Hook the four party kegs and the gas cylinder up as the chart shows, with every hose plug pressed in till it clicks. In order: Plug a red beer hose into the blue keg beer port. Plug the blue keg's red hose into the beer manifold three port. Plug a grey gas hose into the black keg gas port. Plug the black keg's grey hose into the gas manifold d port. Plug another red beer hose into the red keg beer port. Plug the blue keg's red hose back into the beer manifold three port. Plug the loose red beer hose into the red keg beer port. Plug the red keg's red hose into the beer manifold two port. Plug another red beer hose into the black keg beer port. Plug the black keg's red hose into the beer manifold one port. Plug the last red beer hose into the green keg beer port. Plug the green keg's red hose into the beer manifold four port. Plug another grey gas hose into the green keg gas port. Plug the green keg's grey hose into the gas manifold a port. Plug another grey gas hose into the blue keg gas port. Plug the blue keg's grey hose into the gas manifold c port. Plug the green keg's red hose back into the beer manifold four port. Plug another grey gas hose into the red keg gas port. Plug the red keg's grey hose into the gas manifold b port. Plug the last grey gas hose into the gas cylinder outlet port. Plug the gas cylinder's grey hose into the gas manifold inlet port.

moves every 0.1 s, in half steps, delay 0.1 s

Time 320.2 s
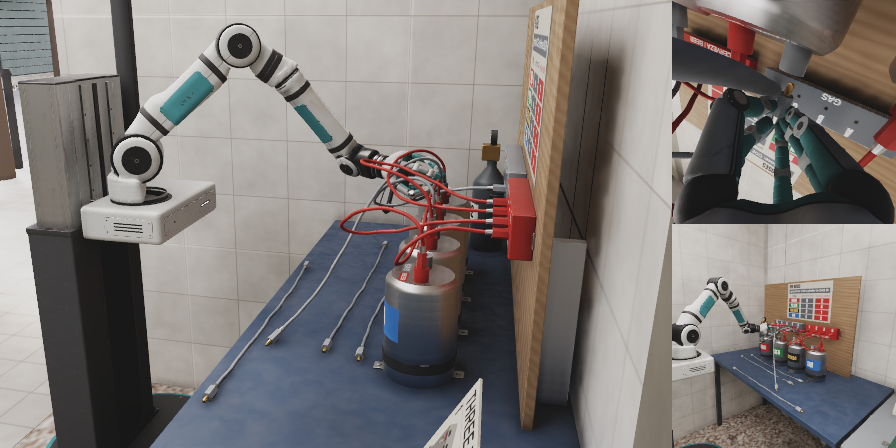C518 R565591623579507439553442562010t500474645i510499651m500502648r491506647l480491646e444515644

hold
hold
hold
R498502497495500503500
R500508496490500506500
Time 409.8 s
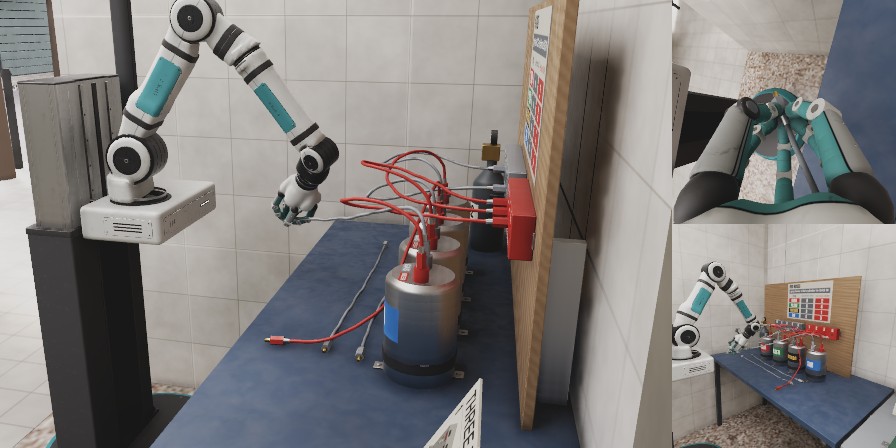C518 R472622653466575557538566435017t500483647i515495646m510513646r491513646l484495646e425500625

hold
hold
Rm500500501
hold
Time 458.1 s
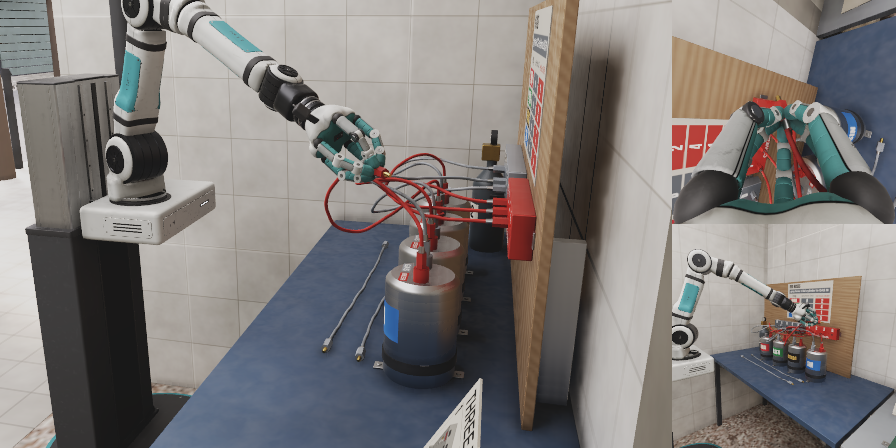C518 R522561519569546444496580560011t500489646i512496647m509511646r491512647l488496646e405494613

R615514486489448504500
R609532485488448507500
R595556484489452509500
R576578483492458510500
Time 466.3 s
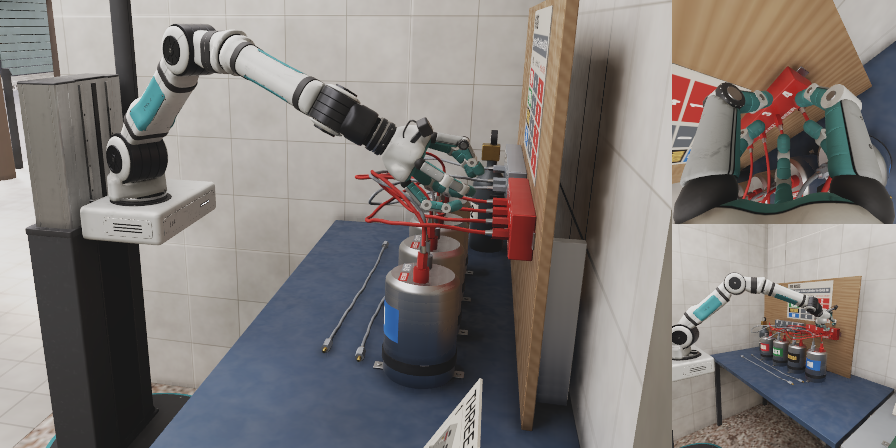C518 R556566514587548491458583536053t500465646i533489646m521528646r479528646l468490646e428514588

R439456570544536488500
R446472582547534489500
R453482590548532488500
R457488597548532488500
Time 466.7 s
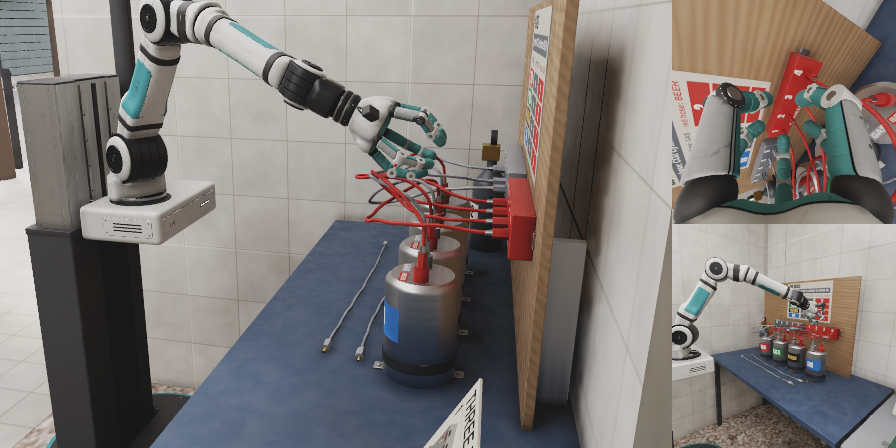C518 R543555528588544482480569570053t500465646i533489646m521528646r479528646l468490646e414499603

R459492600548532488500
R460494602550530487500
R461498604550528487500
R461500607550528487500
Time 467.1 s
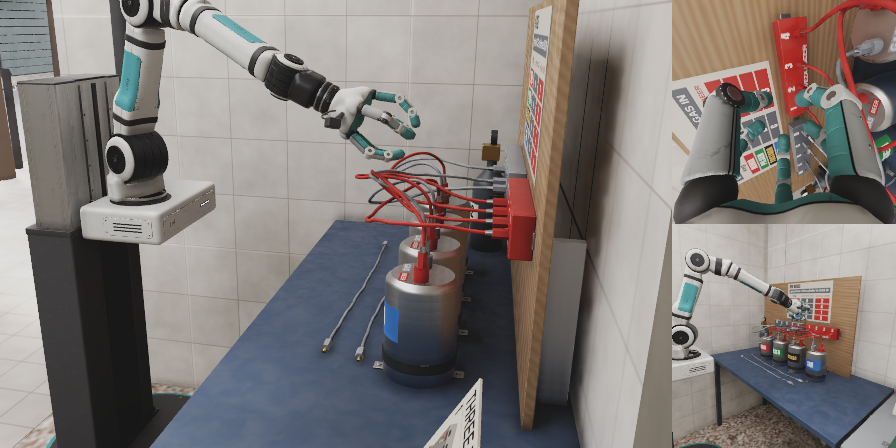C518 R534554549588542477506538592053t500465646i533489646m521528646r479528646l468490646e400492618

R461500607550528487500
R460500609552526486500
R460502609552526486500
R468506607551524489500
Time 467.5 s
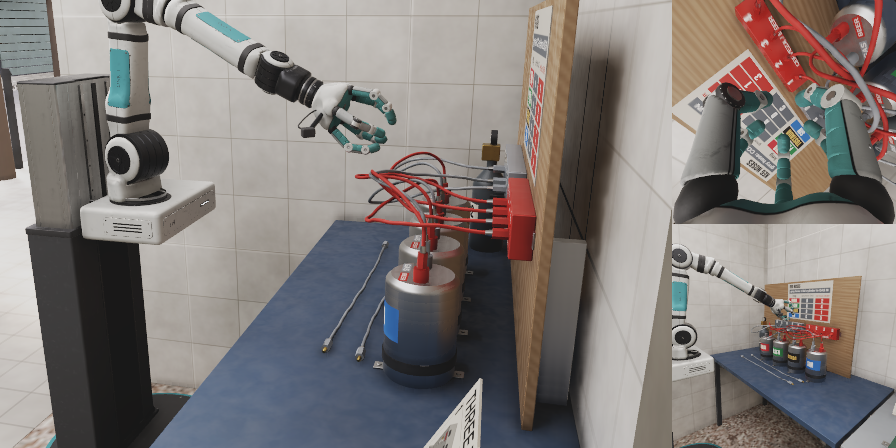C518 R525553573587542474529499596053t500465646i533489646m521528646r479528646l468490646e385490629

R480514604553524492500
R490522606553524495500
R497530609551524500500
R496536611552526502500
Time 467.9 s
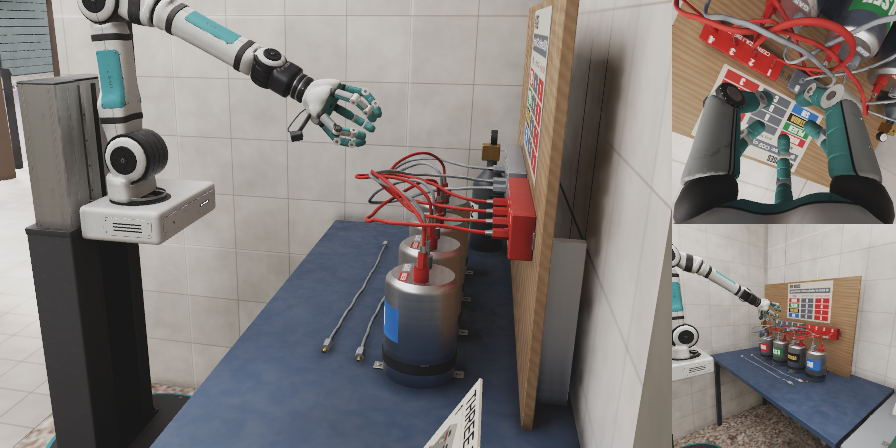C518 R520556597585547475546461580053t500465646i533489646m521528646r479528646l468490646e373491632

R489540615551526505500
R479540614551524507500
R472542611553522508500
R473546604553522511500
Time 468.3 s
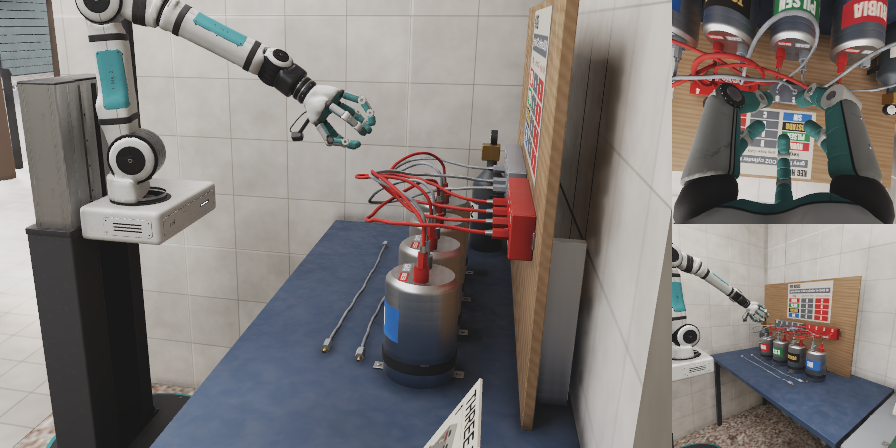C518 R517564622578558478560437549053t500465646i533489646m521528646r479528646l468490646e373491629

R479552595551524512500
R492560588547530517500
R506566582541534522500
R516570579536536525500
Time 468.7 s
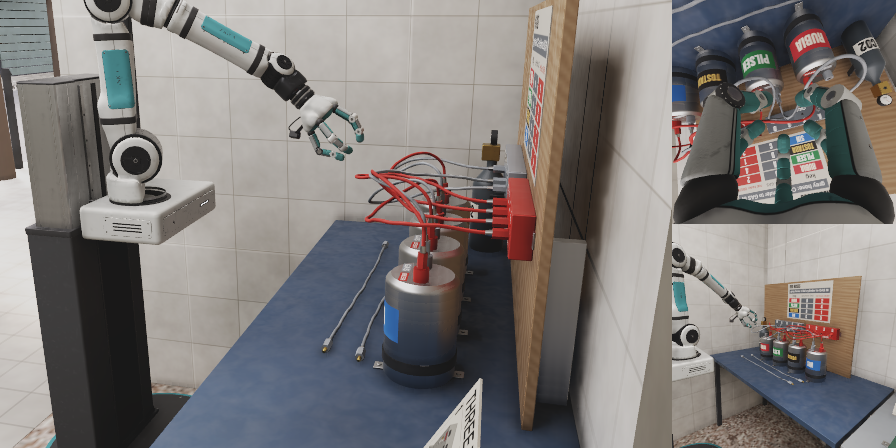C518 R512576644569571487573432510053t500465646i533489646m521528646r479528646l468490646e379490628

R519572577532538527500
R519574572530542527500
R518572571526544524500
R518570571523546524500
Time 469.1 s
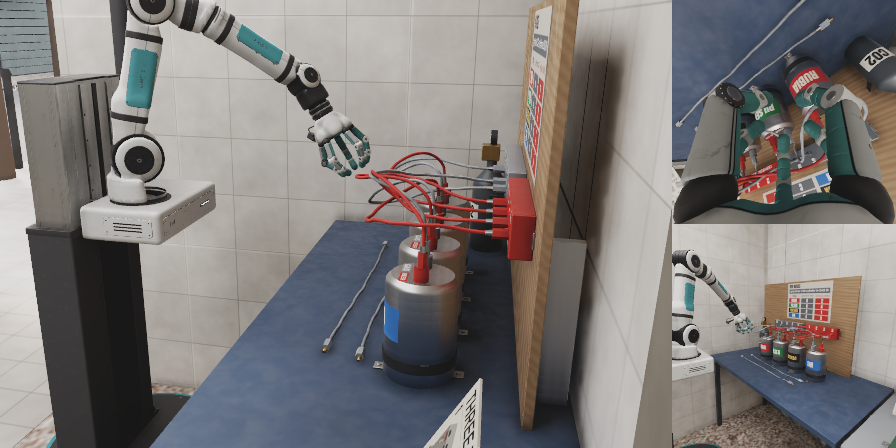C518 R515593662549586489581450470053t500465646i533489646m521528646r479528646l468490646e400491636

R518570571520546523500
R520572569520548523500
R519572568519548521500
R521572567517550520500
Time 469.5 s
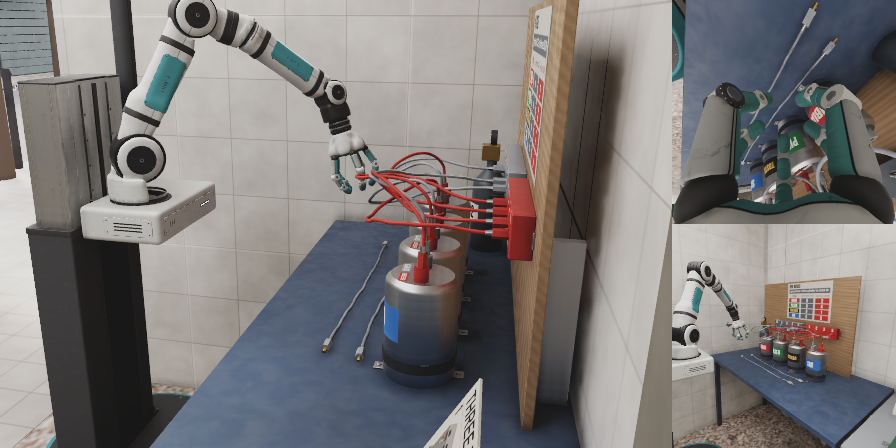C518 R519609678528595489571471436053t500465646i533489646m521528646r479528646l468490646e421500647

R524572565515550521500
R530576559514550520500
R538580552516550519500
R547576537514548515500
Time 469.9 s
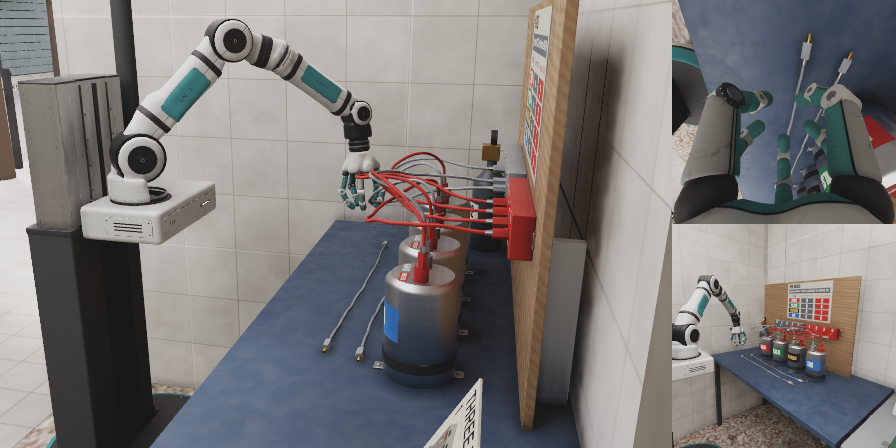C518 R525626693508599492543489411053t500465646i533489646m521528646r479528646l468490646e439515657

R553568515512544512500
R545552501510534508500
R531530493506522503500
R516512495503510501500
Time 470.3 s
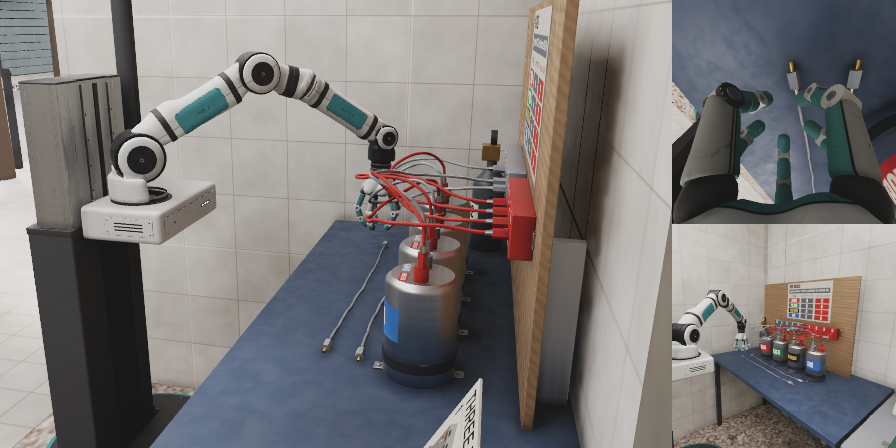C518 R535642698496600500512500401053t500465646i533489646m521528646r479528646l468490646e454533661

hold
hold
hold
R498498497
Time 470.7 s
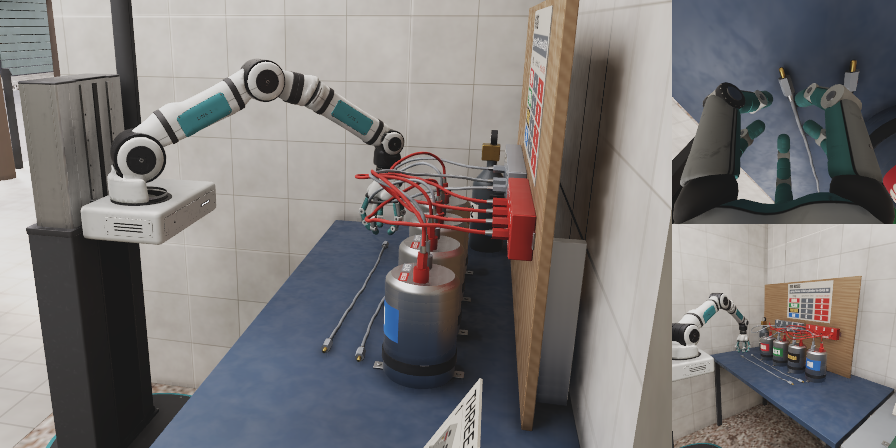C518 R537644698495600501508501400053t500465646i533489646m521528646r479528646l468490646e456536660

hold
hold
R498496497
hold
hold
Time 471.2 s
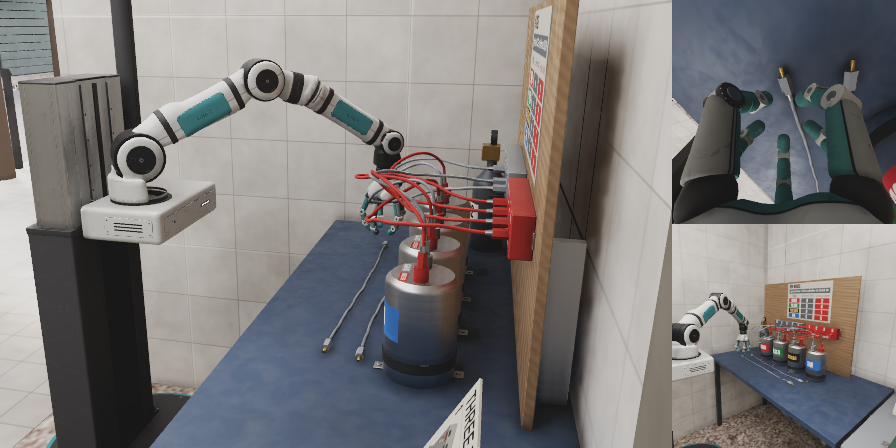C518 R537644697495600501508501400053t500465646i533489646m521528646r479528646l468490646e456536660

hold
R499526498
R501550497500496500500
R501554497
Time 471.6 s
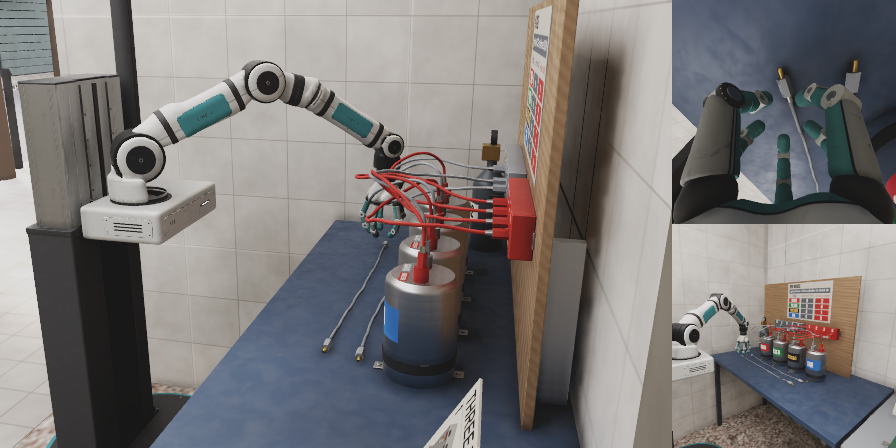C518 R537648697495600501508501400053t500465646i533489646m521528646r479528646l468490646e456537660

R501542497502496499500t500501500i499500500r501499500l501500500
R498532497t500504500i496501500m498497500r503497500l504501500
R496522498
R497510499t500504500i496501500m498497500r503497500l504501500
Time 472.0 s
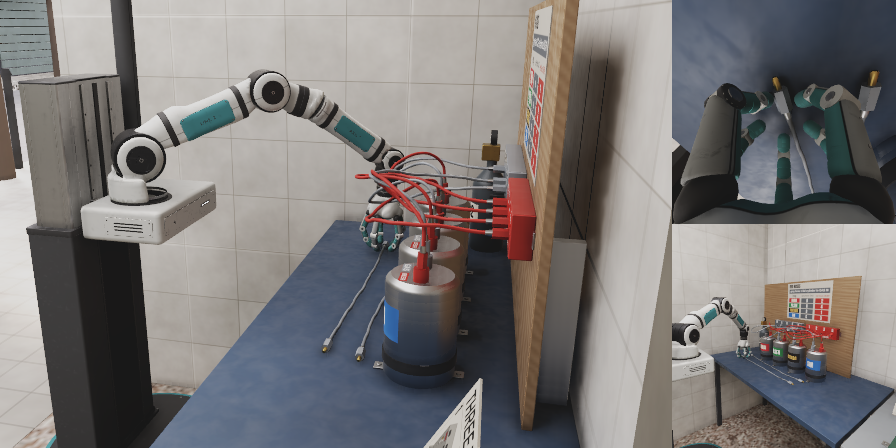C518 R538657697495600501511502401050t500467646i531490646m520527646r481526646l469490646e459543661

Rt500504500i496501500m498497500r503497500l504501500
Rt500504500i496501500m498497500r502496500l504501500
Rt500504500i496501500r502496500l504501500
Rt500504500i501500500m498497500r502496500l504501500
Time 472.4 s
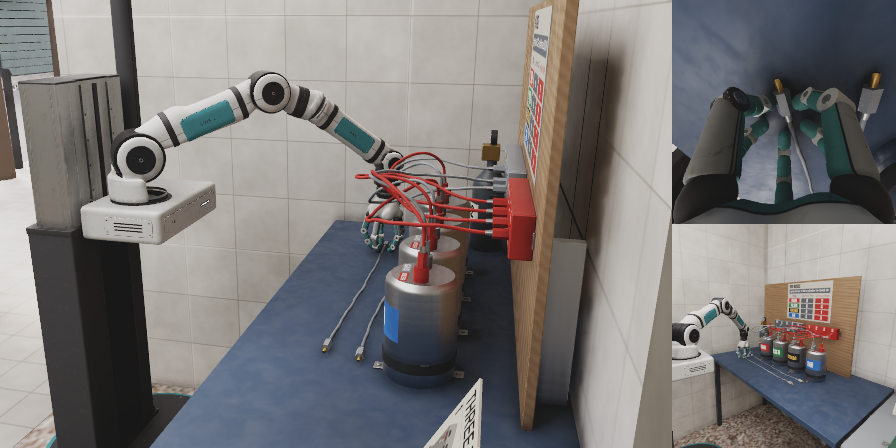C518 R538658697496600502511502401041t500472646i528491646m517524646r484523646l474491646e459543661

Rt500505500r503497500l504501500
Rt500505500m498497501r503497500l504502500
Rt500505500m498497501r503496500l504502500
Rt500506499r503496500l504502500
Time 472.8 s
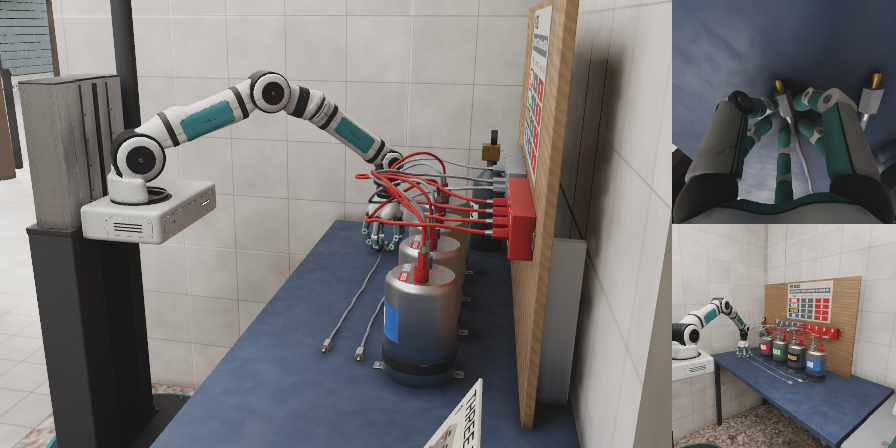C518 R538658697496600502511502401033t500476647i529492646m515521646r487519646l478493646e459543661

Rt500506499m497496500r503496500l504501500
Rt500506499i500499500m497496500r503496500l505501500
Rt500505500m497496500r503496500l505501500
Rt500506500m497496500r503496500l505502500
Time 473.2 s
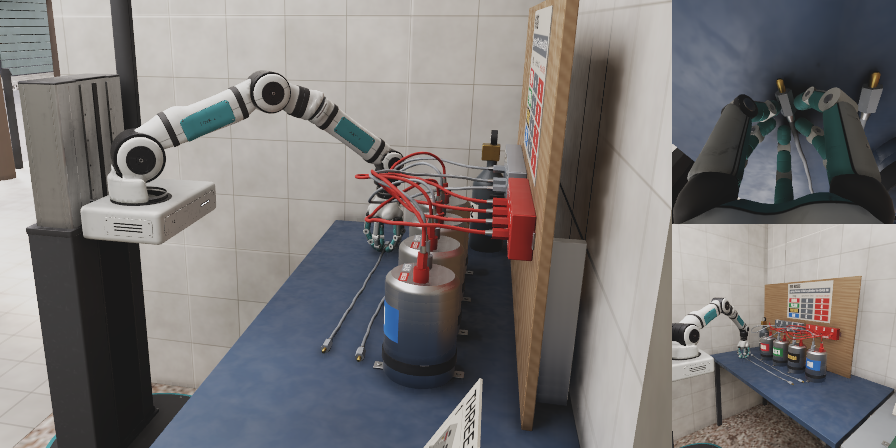C518 R538658697496600501511502401024t500481647i530492646m513518647r490514647l483494647e459543661

Rt500506500m497495500r503496500l505502500
Rt500507499m496495500r503495500l505502500
Rt500508498m496494499r504495499l505502499
Rt500509498i499498500m499499499r505494499l505502500
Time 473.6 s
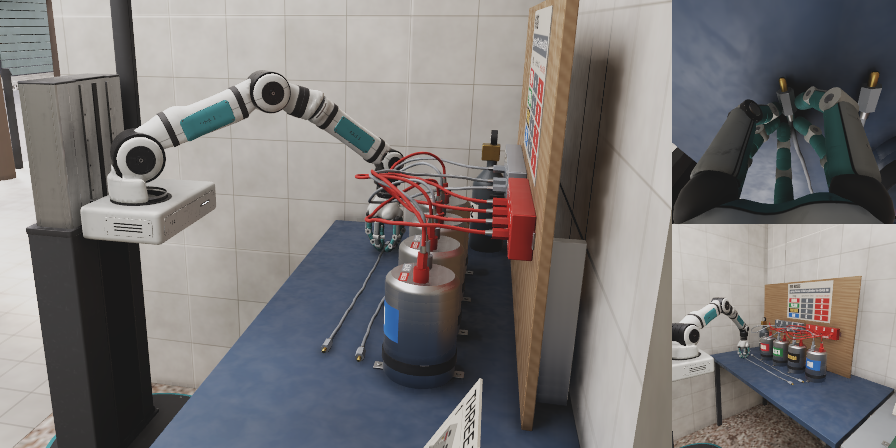C518 R538657697496600501511502401017t500484649i531492647m512516648r491511648l488496647e459543661

Rt500509498r505493500l505502499
Rt500509498r506493501l506502501
Rt500510498r506492499l507503501
R497504499t500510498r505492498l508503500
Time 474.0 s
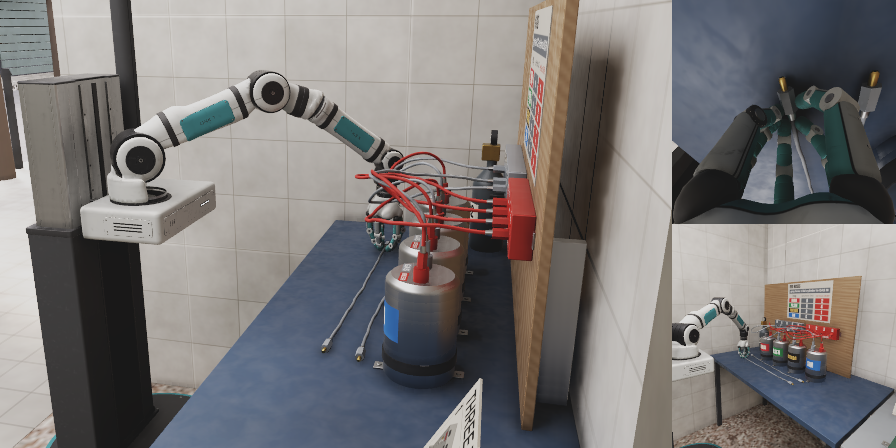C518 R538657697496600501511502401013t500488649i532491647m514518648r495508651l491496649e459543661

R497500499t500512497r505492496l509503497
R496484498t500513496i495500499m494494497l509503496
R496464498t500516490i487503495m488486491r510483490l519506490
R497442499t500522486i479506491m483480487r514476484l527508484
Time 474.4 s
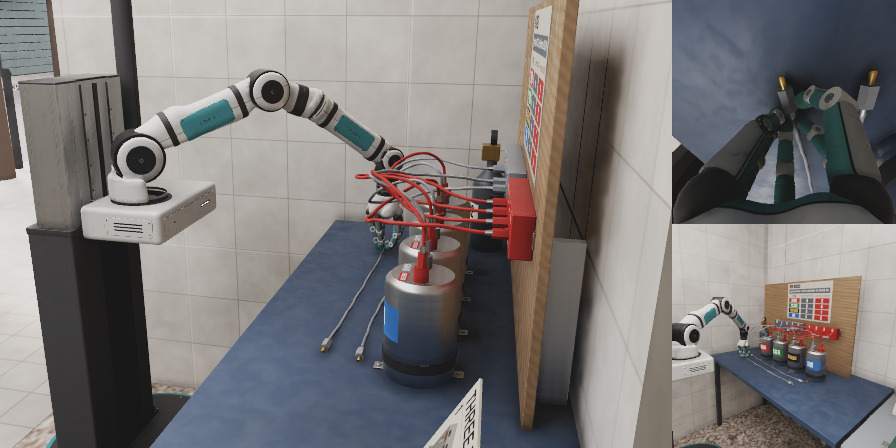C518 R538655697495600501511502401010t500491651i531491647m515517648r498507650l491498651e459542661

R497434499t500522485i477506489m482480485r515475482l531508481
R499450498t500517490i488503495m485489491r509483489l524505486
R499472498
R499488498
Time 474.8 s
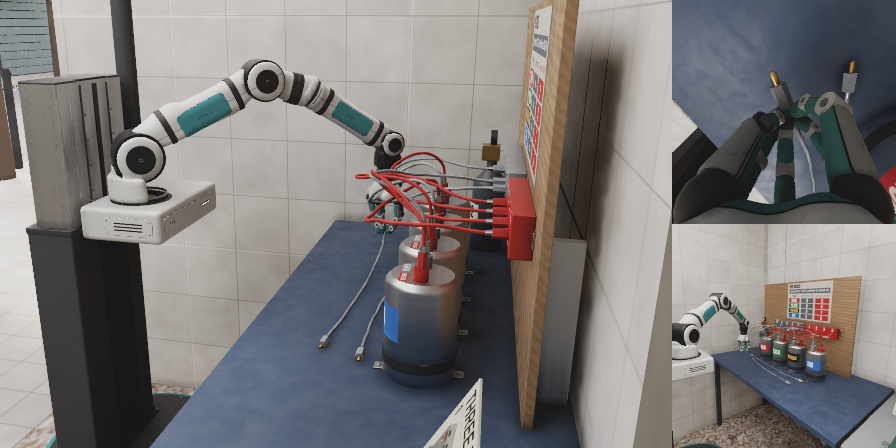C518 R538644697496600502511502401004t500492649i521495643m516511646r501502648l491499651e456536660

R497494499
hold
hold
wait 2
R472500500498498501500t500523485i486502493m480484486r513478483l532508479
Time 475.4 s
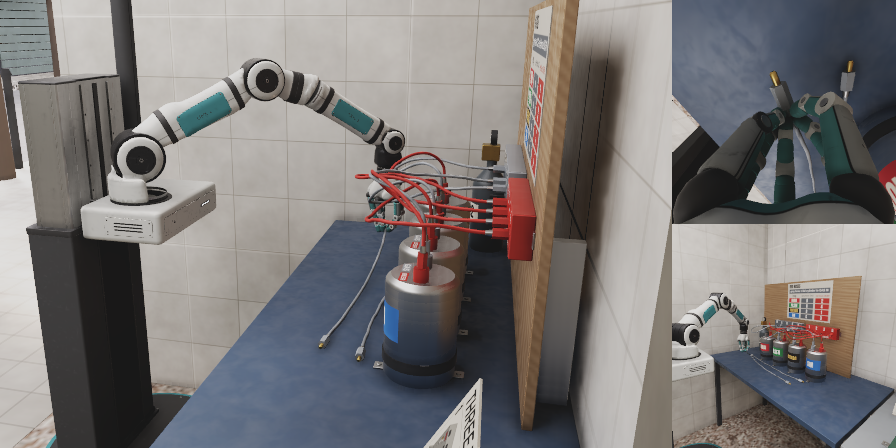C518 R538643697495600502511502401004t500492649i521495643m516511646r501502648l491499651e456536660

R443500501499496503500t500526482i481504490m478480482r516474478l538510474
R415498501502494503500m477480481r517473477l538510473
R394496497501492506500t500527482
R382488493501490506500i481504489
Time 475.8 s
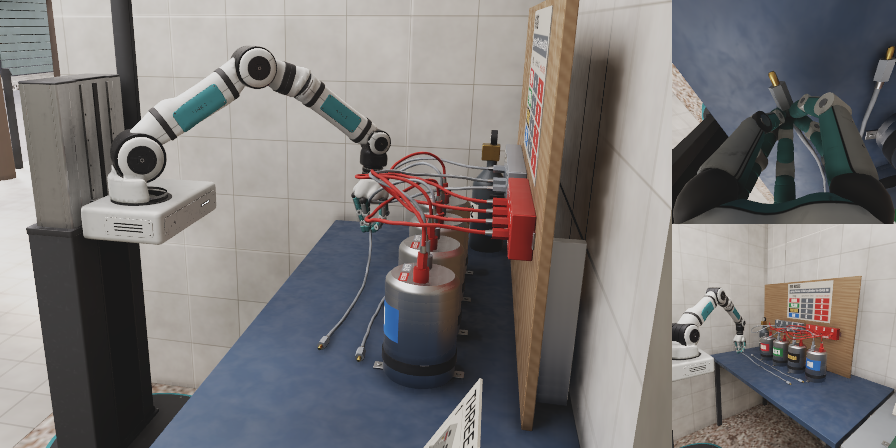C518 R524644697493600502514503401003t500492649i520495643m516510646r502502647l492499651e451528660

R378478490503490505500t500529480i478505487m475478478r518470473l541511469
R380462489506490506500t500532476i475506483m473475474r520468468l545512464
R390446490508488502500t500534474i472507481m472473471r522465464l548513459
R415418497511488498500
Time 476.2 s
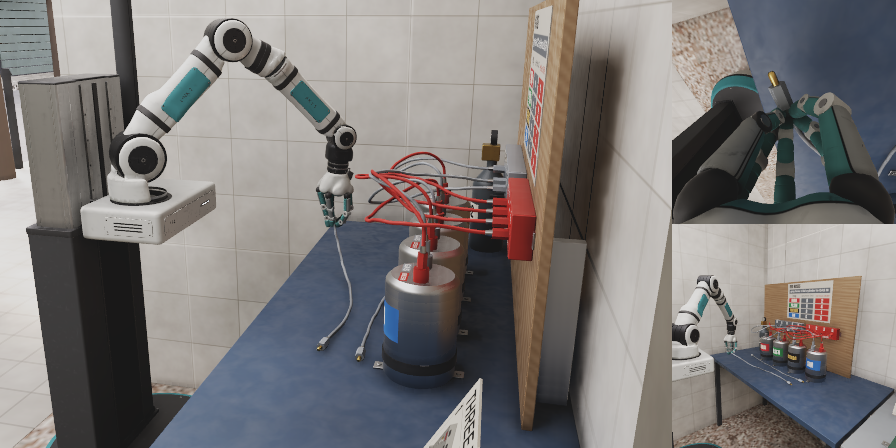C518 R498638695490599504522506403003t500492649i520495643m516509646r502501647l492499651e437512657

R438394504514488496500
R451382508516488495500
R457380509517488497500
R453382511518486499500
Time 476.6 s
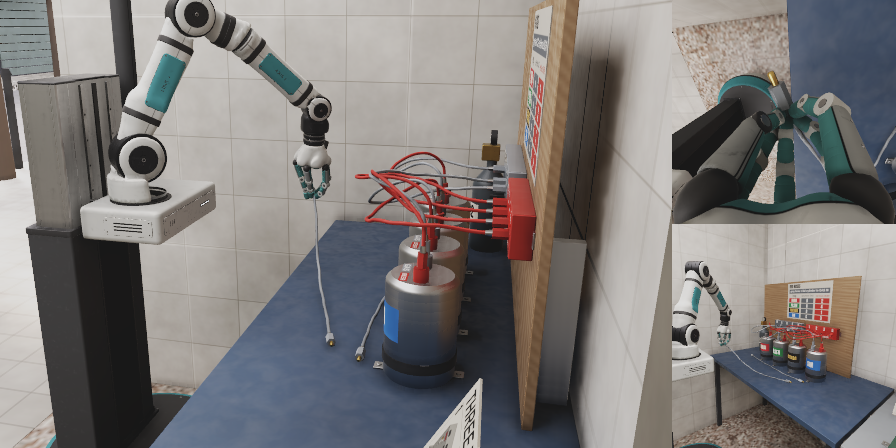C518 R484615697493599514532515406003t500492649i520495643m516509645r503501647l493499651e417498648

R449384511518484499500
R441388509519480501500
R432396510523478500500
R425420518531476498500
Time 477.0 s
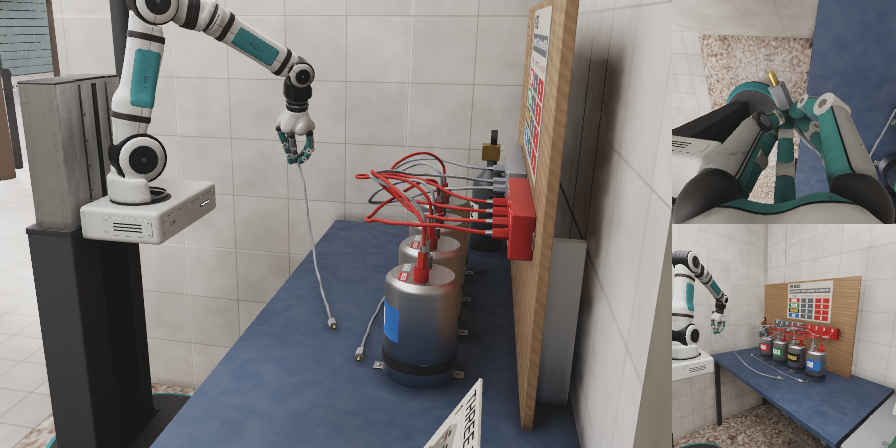C518 R472591700492596527544528415003t500492649i520495643m516509645r503501647l493499651e398491637

R429448525538476494500
R466484529541490483500
R510514524540508470500
R542528505531520461500
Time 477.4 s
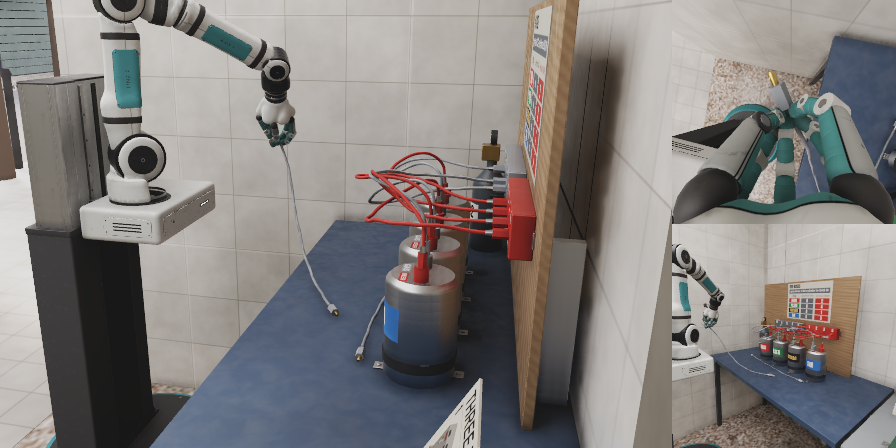C518 R461583706497585552556544430003t500492649i520495643m516509645r503501647l493499651e382490628

R562528482520528456500
R573524459507532452500
R578518443497534451500
R578504436487530454500l547514459
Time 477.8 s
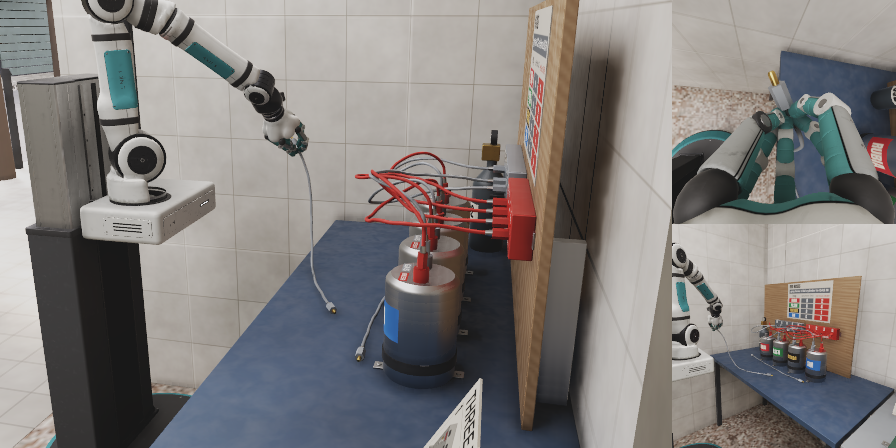C518 R476589701536574558555533423003t500492649i520496643m516509646r503501647l493499651e376490626

R577492434481526456500
R577492434472524456500
R576500432462522459500
R570514441454518462500
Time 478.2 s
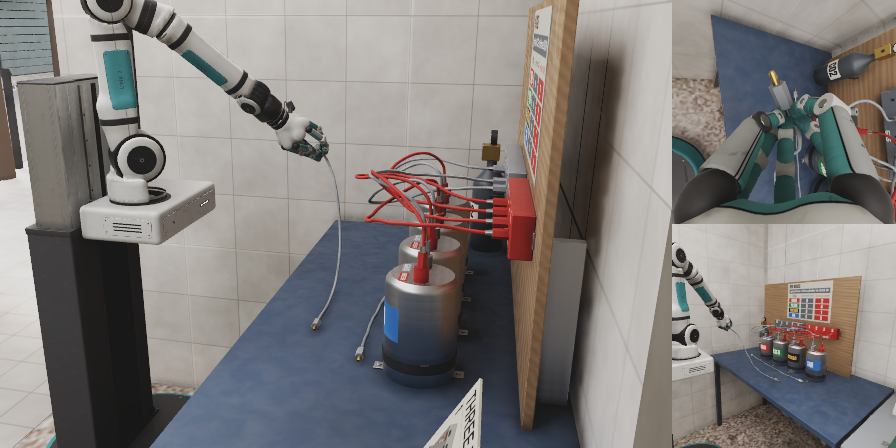C518 R493589687567565536546502411004t500492649i520496643m516510646r503500647l493499651e376490625

R561532446447518469500m472473470r521467465
R552546458441514474500m471475471r520470467l548511459
R543552470438510478500r519471468l544503464
R536548486444508480500r519471468l543503464
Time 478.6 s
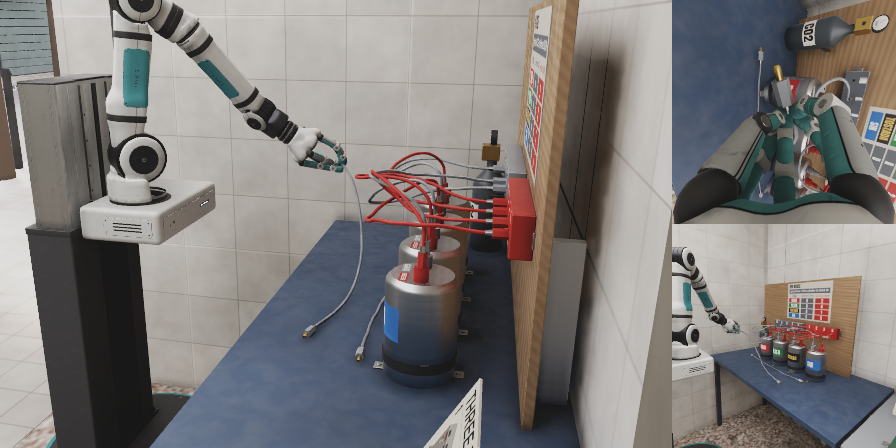C518 R506597675582556503532458415005t500493649i519496642m516508645r505497644l496507648e390490633

R531540501452506482500
R520528507467502487500
R510514506480500493500t500532477i476505485m473477475r516474473l539503469
R504502502491500496500t500528481i481503489m475481481r513478480l534502476
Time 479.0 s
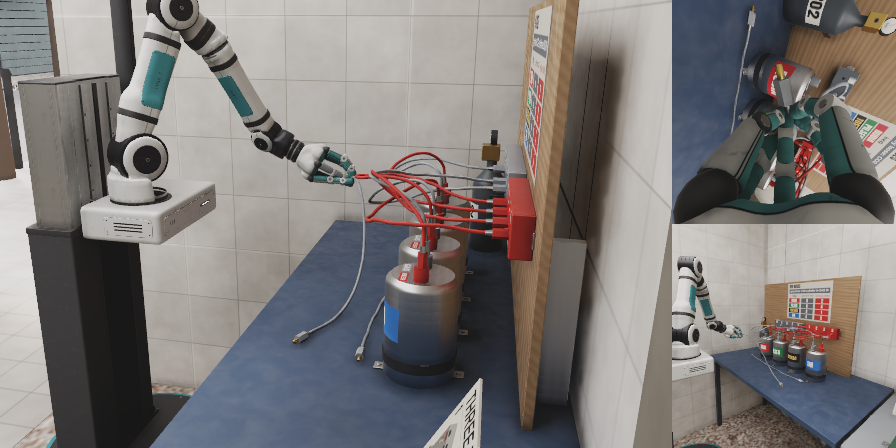C518 R512604675588545485524430432006t500492649i520496642m517508645r506496644l497506648e407494646

R498500501t500527482i482503490m476482482r512480482l532501478
hold
Rt500523486i487501494m479486487r508484488l527500483
R499498498t500521488i490500496m481488490r505488491l522499487
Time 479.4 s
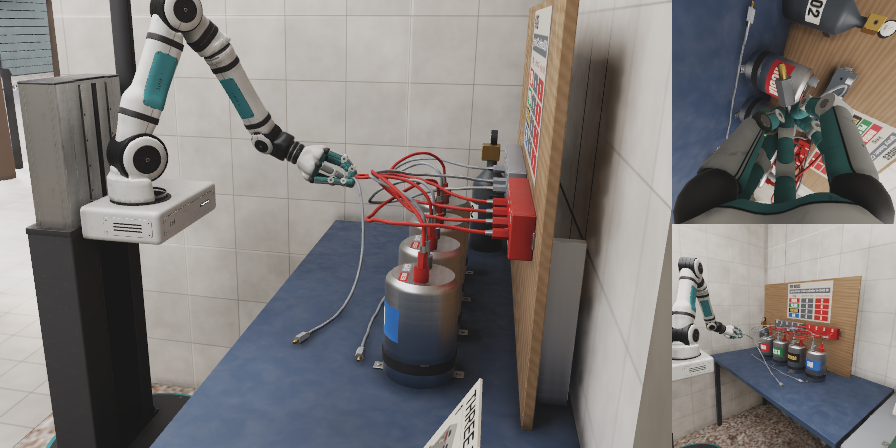C518 R512604675588544484523429434007t500492649i521497642m517509646r506497644l497506648e409495648

R501498497t500522487i488500496m480487489r506486490l524500486
R518506494495498496500t500525484i484501493m478484485r509483486l529501481
R540516488490496492500t500528481i481502490m476480481r512479482l533502477
R556520485487494489500t500531478i477503487m474478477r514476477l537503472
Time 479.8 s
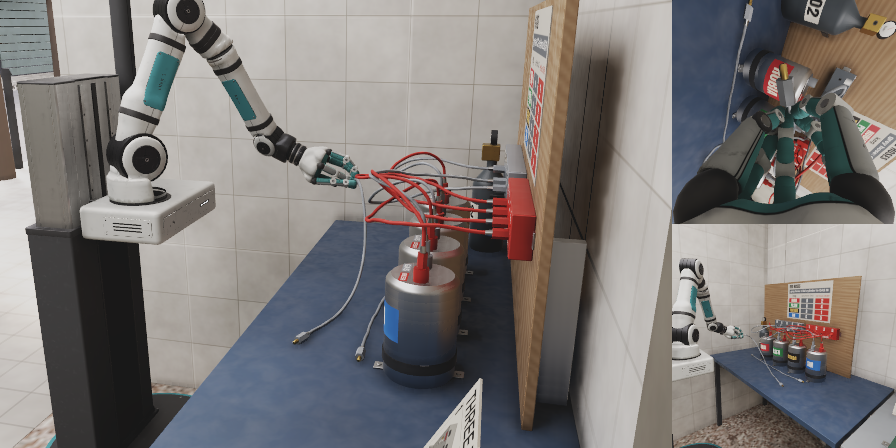C518 R515606675589542484522426436007t500491650i521497642m517510646r506497644l496506648e410496649

R564516483483494487500t500533476i475504485m472476474r516474473l540503468
R568510481482492485500t500535474i472505482m470473471r518471469l543504464
R568502481482492485500
R568492481480494486500r517471469l542504464
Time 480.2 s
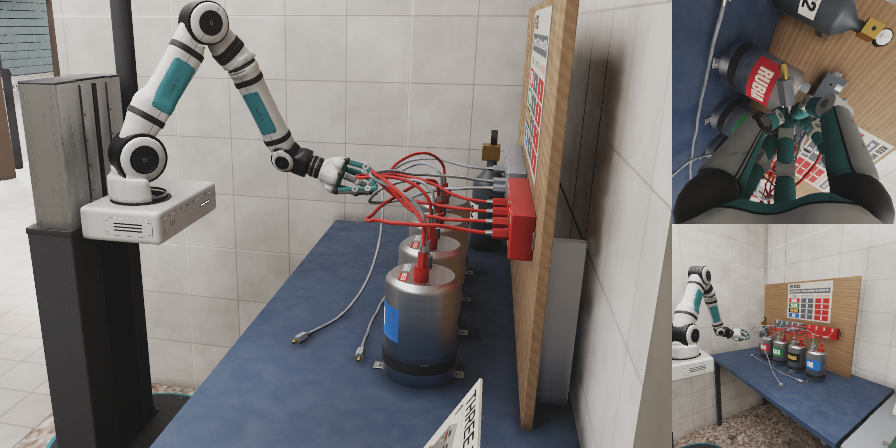C518 R530609671594531484518417447007t500492649i521497642m517509646r506497644l497506648e423502653

R566484482476494486500
R562470482471494489500
R556458485468496493500
R552448486464496493500t500535473
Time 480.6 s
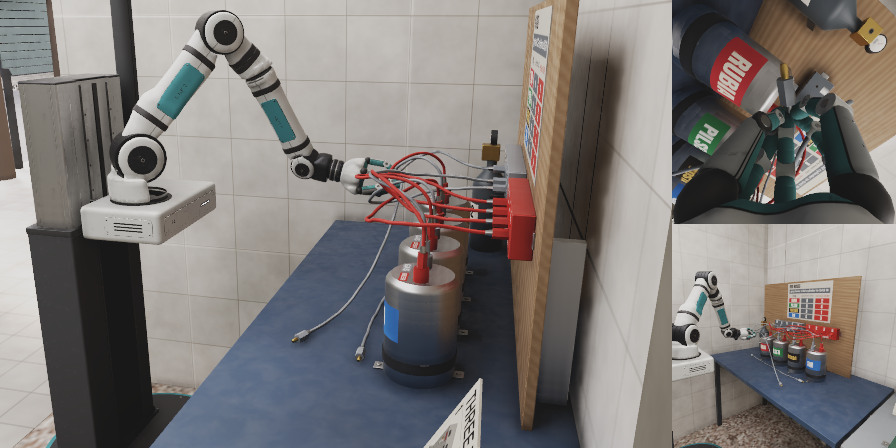C518 R545604668597519483512407465007t500492649i521498642m517510646r506496644l497506647e432508653

R549448485459496496500
R549448485453498500500
R550450487450498502500
R555458486451498503500
